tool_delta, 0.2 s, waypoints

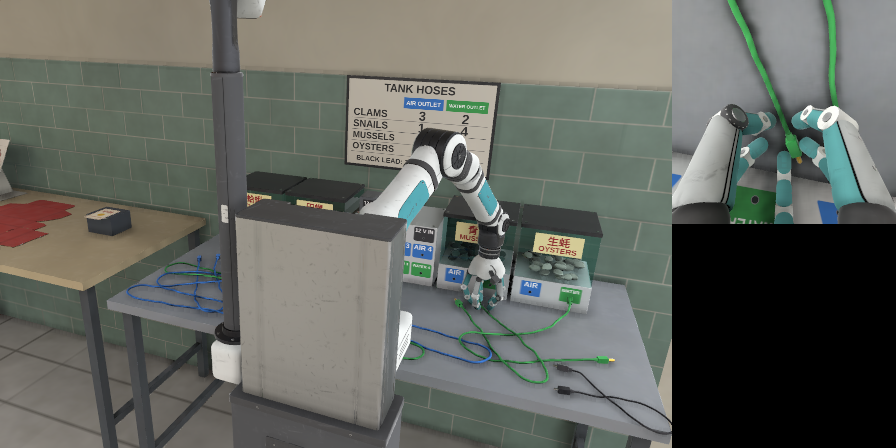R 451 735 1391, -1 100 0, -54 0 84, 41, tips 0 -29 146, 27 -9 146, 16 22 146, -17 24 146, -27 -9 146. Base. Camera 751, 1 34 94, 100 -2 0

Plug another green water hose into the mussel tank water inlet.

R500500504500499499494t500503499i495501498m497496498r503496498l505501498 B500500500
